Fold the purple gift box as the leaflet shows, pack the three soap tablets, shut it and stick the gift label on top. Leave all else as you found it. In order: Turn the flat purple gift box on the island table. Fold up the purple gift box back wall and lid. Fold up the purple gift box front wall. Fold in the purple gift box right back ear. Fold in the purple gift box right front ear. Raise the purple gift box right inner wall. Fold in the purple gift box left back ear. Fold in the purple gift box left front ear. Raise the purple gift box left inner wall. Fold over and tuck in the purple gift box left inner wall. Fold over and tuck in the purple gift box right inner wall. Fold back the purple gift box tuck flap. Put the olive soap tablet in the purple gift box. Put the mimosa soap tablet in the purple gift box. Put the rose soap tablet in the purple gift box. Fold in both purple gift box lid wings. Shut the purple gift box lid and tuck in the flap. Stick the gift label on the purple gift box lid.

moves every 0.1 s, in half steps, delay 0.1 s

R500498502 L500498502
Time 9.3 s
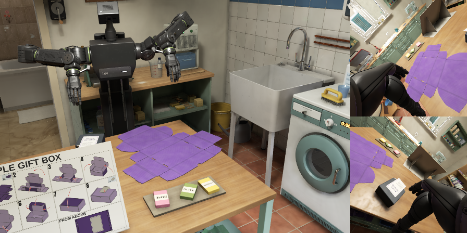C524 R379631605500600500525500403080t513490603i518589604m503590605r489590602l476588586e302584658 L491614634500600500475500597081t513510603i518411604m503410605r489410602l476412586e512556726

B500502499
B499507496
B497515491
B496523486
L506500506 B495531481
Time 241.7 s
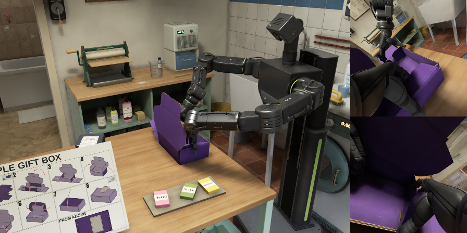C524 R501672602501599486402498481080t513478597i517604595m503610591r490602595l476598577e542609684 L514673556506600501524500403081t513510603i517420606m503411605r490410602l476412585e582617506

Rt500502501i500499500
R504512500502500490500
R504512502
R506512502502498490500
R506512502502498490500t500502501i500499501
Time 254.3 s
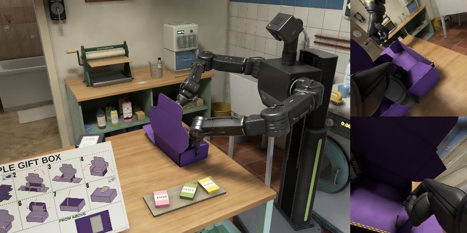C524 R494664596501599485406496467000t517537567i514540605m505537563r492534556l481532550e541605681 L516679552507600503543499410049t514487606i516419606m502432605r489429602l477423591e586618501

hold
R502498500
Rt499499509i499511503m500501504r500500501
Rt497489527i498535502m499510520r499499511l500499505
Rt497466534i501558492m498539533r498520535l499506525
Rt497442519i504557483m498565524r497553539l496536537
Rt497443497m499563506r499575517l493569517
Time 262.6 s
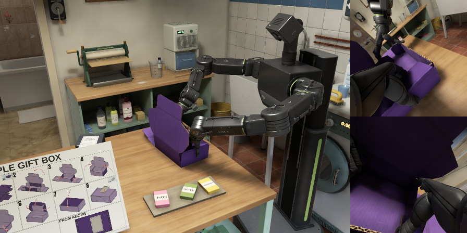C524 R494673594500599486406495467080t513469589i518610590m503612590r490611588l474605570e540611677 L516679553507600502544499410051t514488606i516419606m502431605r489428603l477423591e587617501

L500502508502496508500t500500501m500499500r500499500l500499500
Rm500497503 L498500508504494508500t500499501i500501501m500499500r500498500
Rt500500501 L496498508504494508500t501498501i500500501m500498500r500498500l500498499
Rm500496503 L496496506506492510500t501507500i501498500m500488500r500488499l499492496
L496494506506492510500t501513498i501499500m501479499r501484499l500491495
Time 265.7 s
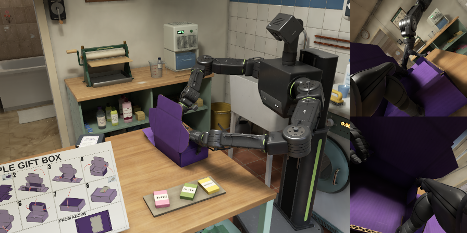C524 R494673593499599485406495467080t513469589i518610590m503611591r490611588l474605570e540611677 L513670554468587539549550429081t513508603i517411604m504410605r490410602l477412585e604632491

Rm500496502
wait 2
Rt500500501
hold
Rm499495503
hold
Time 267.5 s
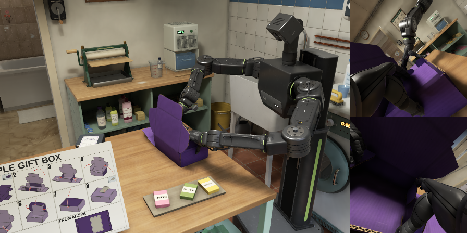C524 R494673593499599485406495467080t513469589i518610590m504611591r490611588l474605570e540611677 L513670554470586540549550428070t513505604i517424605m504422605r490425602l477421590e603633491

L502504498498500500500t500487501i500502500m500501500r500502500l500504502
L502504498496500498500i500503500
L500508502486500491500
Rt501501500 L500512504477500485500t500491500i500502500m500502500r500502500
Rm499496503 L498514508465500477500m500502500r500502500l500501500
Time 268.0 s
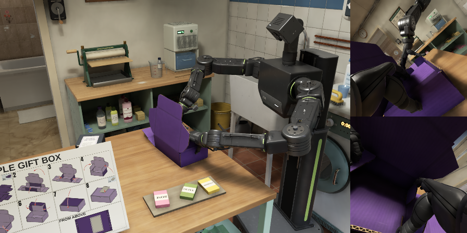C524 R494673593499599486406495467080t512469589i518610590m503611591r490611588l474605570e540611677 L514671554472588537550547427062t512498605i517425606m504422605r490426602l477425592e603631491

L498516506459500474500i500502500
L496514506463500477500
L498510504473500483500
L498506502t501493500i500504500m500504500r500503500l500503500
Rt501501501 L500504500492500496500
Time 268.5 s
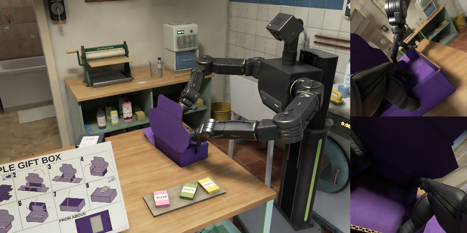C524 R494673593499599485406494467080t513469588i518610590m503611591r490611588l474605570e540611677 L514674554485597517554522419056t512494604i517427605m504424605r490428602l477426592e595620493

Rm500495503 L500504502496500498500t501493500i500504500r500504500l500503500
L500502502t501492500i500504500m500503500r500503500l500503500
Rt500501502 Li500504500r500503500
hold
Rm501496503 Lt500492500
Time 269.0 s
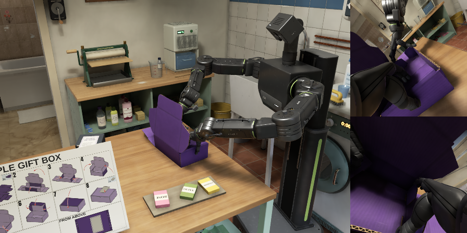C524 R494673593499599485406494467080t513469589i518610590m503611591r490611588l474605570e540611677 L514674554487598514555519419050t513492605i517430605m504429605r490433602l477431592e594619494

hold
L498502502498500498500
Rm500495502 L498508502490500492500t501490500i500503500m500501500
Rt501500500 L500516500484500487500t501488499i500505500m500503500r500502500l500502500
L500522500479500483500t501487499i500506500e469474523
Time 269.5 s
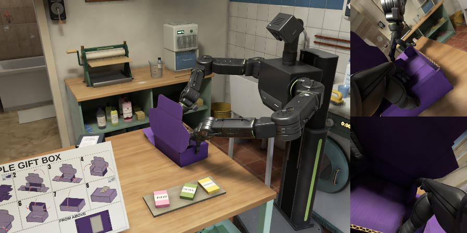C524 R494673593500599486406495467080t513469589i518610590m504611591r490611588l474605570e540611677 L514674553489599512555516418048t513491605i517431606m504430605r490433602l477431592e594618495

Rm500496503 L500524500481500483500t501486498i500507499m500504499r500503500l500503500
L500524498485500485500t501484498i500507499m500504499r500503500l500503500
L500522498490500488500t501483497i500507499m500505499r500504500l500504500
Rm499496503 L502520494494500490500t501482497i500507499m500504500
L500516496t501482497i500507499m500504500r500503500l500503500
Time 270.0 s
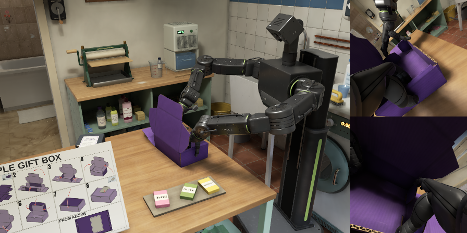C524 R494673593500599486406495467080t513469589i518610590m504611590r490611588l474605570e540611677 L514678552499600501556502417033t513483604i517438605m504436604r490438602l477436592e589615498

L502512498500502496500t501483497i500508499m500504500r500503500l500503500
Lt501483496i500509499m500505500r500504500l500504500
Rt500500499 L500508502t501482495i500509498m500505499r500504500l500504500
Lt501483495i500509498m500505499r500504500l500504500
Lm500504499r500503500l500504500
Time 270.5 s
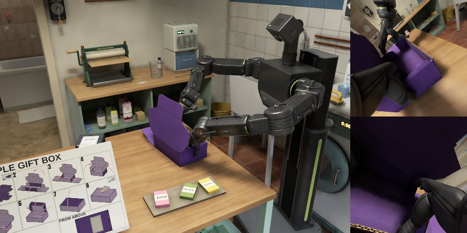C524 R494673593500599486406495467080t512469589i518610590m503611590r490611588l474605570e540611677 L515680551501600501555500417019t513475603i518444605m504443604r490443602l477442592e589615499

Rt501500500 Lt501490498i500505499m500502500
Rm500495504 Lt500495499i500502500m500500501
hold
Rt501500501 L500504502502500498500t502482494i499509497m500503499r500503499
Rt501500501 L502506498t503475490i499513496m500505498
L502506496502500496500t503472489i499514495m500507498r500503499
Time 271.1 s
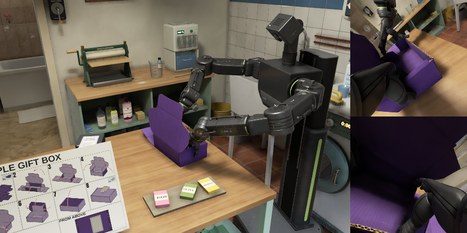C524 R494673593499599485406494467080t513469589i518610590m503611591r490611588l474605570e540611677 L515680551502600501555500417017t513475603i517446604m504445604r490445602l477445592e589616499

L502506494502500496500i500514495m500507498r500504499l499502500
L502504496t503475490i500516495m500507498
Rm499494503 L502504496502500496500t503476489i500516494m500508497r500505499l500502500
L502504494t503476489i499517494m500508497
L502504494t503474487i499519492m500510496r501506498l500502500
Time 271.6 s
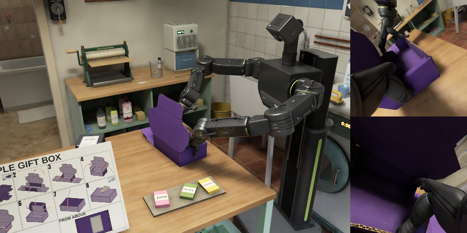C524 R494673593499599485406495467080t513469589i518610590m504611591r490611588l474605570e540611677 L515681550504600503555500417010t513469602i518447605m504446604r489446602l477447592e589617498

L504502494502498498500
L502500496502498496500t503474487i498520491m501511496r501506498l500503500
Rm499494503 L504500496
Lt502473486i494521490m500512495r500506498l501503499
Lt502472485i492521490l501504499
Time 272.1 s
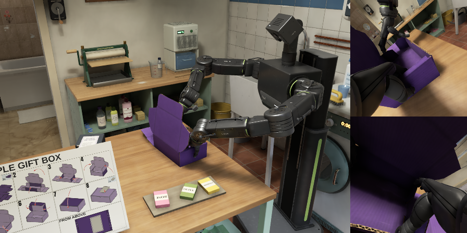C524 R494673593500599485406495467080t513469589i518610590m503611590r490611588l474605570e540611677 L515681550506600504556500417004t514466602i525450604m504449604r490448602l477449592e589617498

Lt502472484i493522489r500506498
Rm500494504 Lt504471483m501512494l501503499
hold
Rm500493504
hold
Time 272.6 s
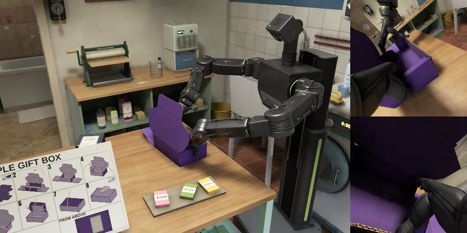C524 R494673593500599485406495467080t513469589i518610590m503611590r490611588l474605570e540611677 L516681550506600504555500417004t512466602i517450604m503449604r490449602l477449592e589617498

Rt499501500
hold
R502504500t499504504i500495504m500493505r500495504l501497504
R502498500t500510508i500490508m500489508r500489508l502493508 Lm501513493r501507497l503502499
R502490500t500511509i500488509m500488509r500487509l502491510
R502478500t500502502i500488508m500486509r500488508l501490509
R502464500t500497497i500487507m499485509r500488507l501489509 L500502498l501501500
R504446500i500488506m500485508r500489505l500490507e502466500
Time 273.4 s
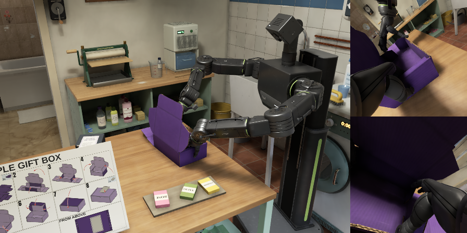C524 R494671593500599486406495467080t513473594i518596600m504603598r490596599l476594581e540610678 L516681549506600504555500417003t512466602i517450604m505449604r490449601l478449591e589617498

R510430496500496500500i500489504m500487506r500488503l500491506
R524426491502488506500i500490502m500488503r500489501l500491505 L502502500
R543432480504478512500i500490500m500489501r500488500
R569440469505464518500i500489500m500488500r500489500l501493503 Lr500505498l499501500
R590450455505452524500i500489500m500488500r500489500l501490502
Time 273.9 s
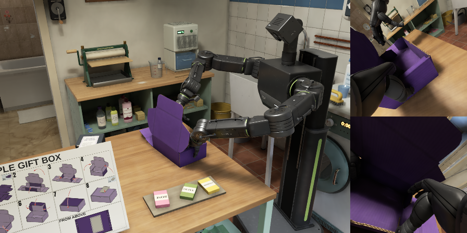C524 R497659592498599487409493460080t513469589i518578605m504582605r490577602l476581590e541603679 L516681549506600504556500417003t512466602i517450604m505450604r490450601l478449591e589617498

R602462440503444524500i500488500m500488500r500489500l500489502 L502504502
R601480422497442520500i500489500m500488500r500490500l500489501e495492476 Lt505472484l500502499
R590504399490446510500i500495500m500489500r500495500l500495500e486512453
R576522385482450501500i500497500m500495500r500497500l500496500e482528439
R567534380478456495500t500503502i500497500m500499500l500498500e481544427
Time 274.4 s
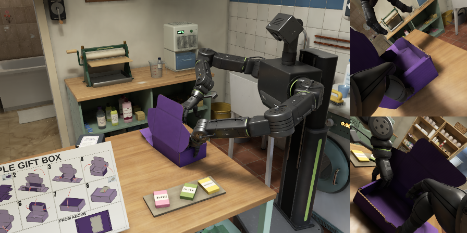C524 R514653580489598485428482433080t513469589i518563605m504565605r490564602l477566592e541601677 L516681549506600504556500417003t512466602i517450604m505450604r490450601l477450591e589617498

R556534392478462493500t500515510i500488498m500496499l500498500e484546433
R539524423484472495500t500503503i500500499m500498500e490536450 L502504500
R524514455t500505502i500503500m500499500e495520474
R511506480t500505502
R506502492496498500500t500512507
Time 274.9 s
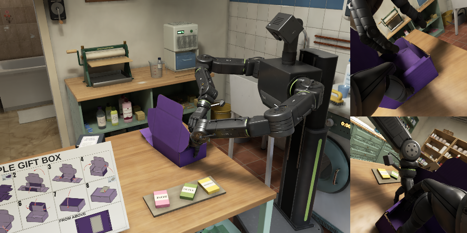C524 R524659561497596473445475420070t513477596i518560605m504561605r490563602l477564592e538607666 L516681549506600504556500417003t512466602i517450604m505450604r490450601l477450591e589617498

hold
Rt500508504
Rt500508502
Rt500512501 Lt505472485i500521490m499513493r501506498
Rt499507501
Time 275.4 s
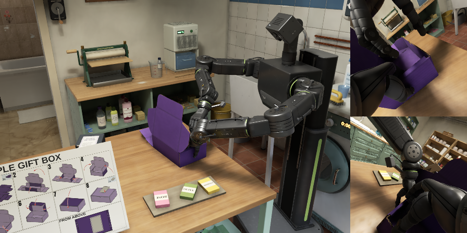C524 R524659559497596471446474420058t513490604i518561605m504562605r490563602l477564592e538608665 L516681549506600504556500417003t512466602i517450604m505450604r490450601l477450591e589617498

Rt505509501i500505501m500501501
Rt529522499i501521499m500510502r499505501l500501500
Rt546544488i503538492m500537500r499517501l497509499
Rt541561472i504545483m500553490r497542492l494520495
Rt511566461i503534482m500551479r496550481l491532485
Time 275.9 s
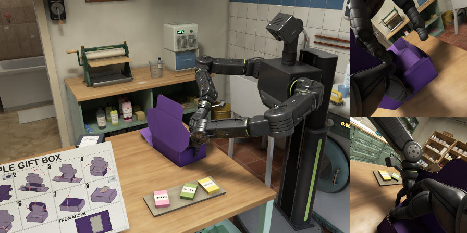C524 R524659559497596471445474420049t541517604i519582604m503576608r489569604l476567592e538608665 L516681549506600504555500417003t512466602i516451604m501450604r490450601l477450591e589617498

R500504500t490548469i502518487m500536480r497534484l493525485
Rm500509493l496516488
Rt490508496i499501499r500506494
Rt496496504i496482513m500478514r500494504l499502498
Rt493483510i494456520m500436510r502456515l502480511 Lt505472484m503513492r500504498l500500501
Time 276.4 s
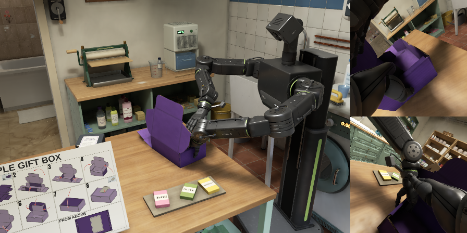C524 R524659559497596471445474420022t551585564i521615588m503624591r485618586l467600575e538608665 L516681549506600504556500417003t512466602i516451604m501451604r490451601l477451591e589617498

Rt486471509i493438516m501421483r505423496l509446507
Rt476463501i497445504m502440460r506429464l513436482
Rt477469496m502475462r504462456l510456465 Lm500512492l500502500
Rt483479494
Rt492491496i500495499l503499487
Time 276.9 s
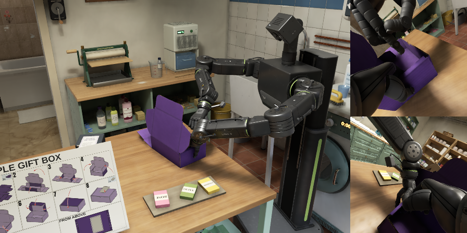C524 R524659559497596471445474420000t527547572i514546606m505538568r491534564l479534564e538608665 L516681549506600504556500417003t512466602i516451604m505451603r490451601l477451592e589617498

Rr500500497l501500496
R500508498500496500500t499498499r500500499 Lt504478489i501515493m499510494r500503499
R498522492500492500500l500500499 Lt503483493i501513495m499509495
R496536488500488500500 Lt503486495i500511496m500508496r500502499
R494542488500488500500 Lt502488496l500500499
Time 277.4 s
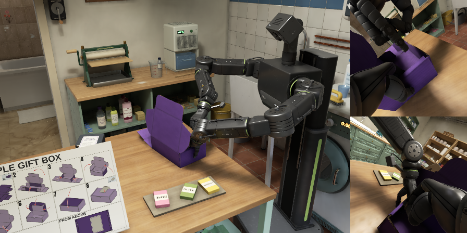C524 R524660559498596471447474419000t518537568i514541605m505537562r492534556l481532551e538609665 L516681549506600504556500417003t512467602i518450605m503451603r490451601l477452592e589617498

R496540492 Lt502489496m501507496r500502500
R500534496 L504504502i500509496m500506497r500501500
R500526500 Lt502490496i500508497
R502520502 Ll500499501
R502518502 Lt501491497
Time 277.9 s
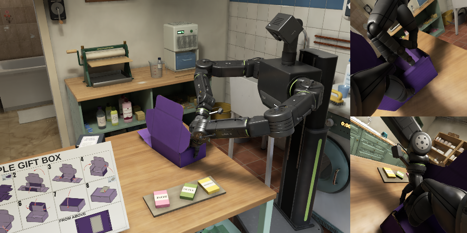C524 R523668557499596471451474417000t518537568i514541605m505537562r492534556l481532550e538613662 L515681549506600504556500417004t512468603i517451604m503451603r490451601l477451591e589617498

R502524502 L502504500m501505497
R502528500i500499500 Li500507497l500501500
R500534500
R500534500 L502504500t502490497i500508497
Ll500501500
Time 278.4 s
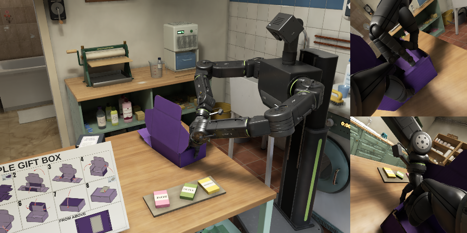C524 R523668557499595470451473417000t518537567i514540605m505537562r492534556l481532550e538615663 L516681549506600504556500417005t512468603i518450604m504451603r489451601l477451592e589617498

hold
hold
R502526502 Lt503486495i499511496m500507497r500502499l500501500
R502520502 Lt505474486i499518492m500510495r501504499l500502499
R502514500 L502500500t506468481i499521490m500512494r501505498
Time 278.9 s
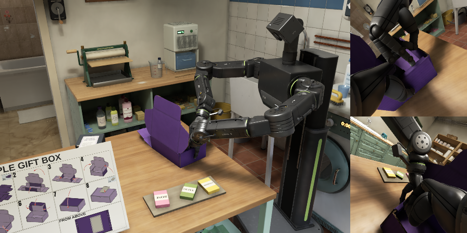C524 R523668557499595469451473417000t518537568i514540605m505537562r492534556l481532550e538615663 L516681549506600504556500417004t512468603i517451604m504451603r489451601l477452592e589618498

R502510500e498490494 Lt506468481m500512494
R502508500e500492494 Li500521490m501513494
R502506500i500502500
Li499522489
hold
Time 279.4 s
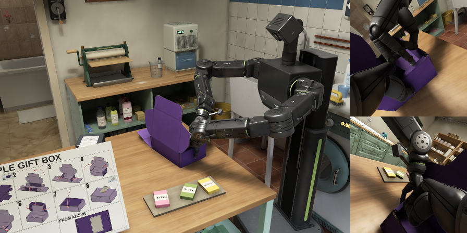C524 R523668557499596470451474417000t518537567i515539604m505537562r492534556l481532550e538613662 L515681549506600504556500417003t514467603i519451605m507452603r490452601l477452591e589617498

R504504502i500501500 Lt504467480i498521489m497512493l501501500
hold
L502500502
hold
Ri499501500
hold
Ri499502500
hold
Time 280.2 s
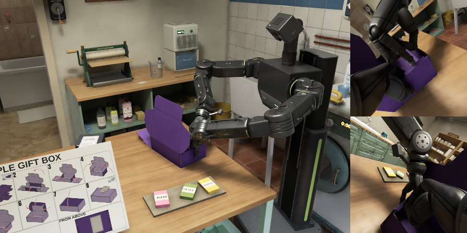C524 R523668557499596471451474417000t518537568i515539604m505537562r492534556l481532550e538613662 L516681549506600504556500417003t513467603i517451605m502452603r490452601l478453591e589617498

hold
R502508502 Lt503472485i499518492m502510495r500503499l500501500
R502512502 L500502502t502476488i499516493m502509495r500502499
R502516502 Lt502479490i499514494m502508496
R502520502i499503500 Lt501481491i499513494
R502524502 Lt501482493i501512495m500507497r500501500
R502528502i499504500 Lt501483493
R502530502 Li499511496m500506497
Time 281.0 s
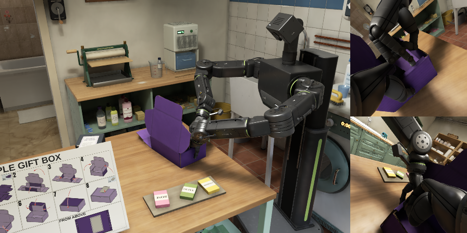C524 R523668557499595470451473417000t518537568i515540604m505537562r492534556l481532550e538614662 L516681549506600504556500417004t512469603i517452605m504452603r490452601l477453592e589617498

Ri499505501 Lt501483494i500510496
R500532500i499505501 Lt501484494
Ri499506501
Ri499506501
Lt501485494
